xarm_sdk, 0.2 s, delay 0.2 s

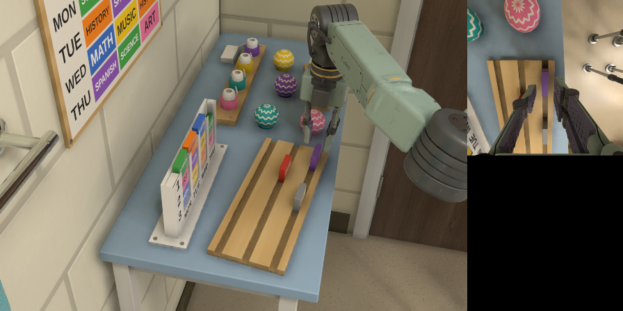R 583 52 77, 0 0 -100, -100 -5 0, 29. Base. Camera 393 966 757, 30 -72 -62, -92 -39 1
arm.set_servo_cartesian([582.5, 51.7, 77.4, -179.9, 0.0, -87.1])
arm.set_gripper_position(207)
base.move(0.0, 0.0, 0.0)

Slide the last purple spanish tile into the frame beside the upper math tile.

arm.set_servo_cartesian([582.4, 51.7, 70.3, -179.9, 0.0, -87.1])
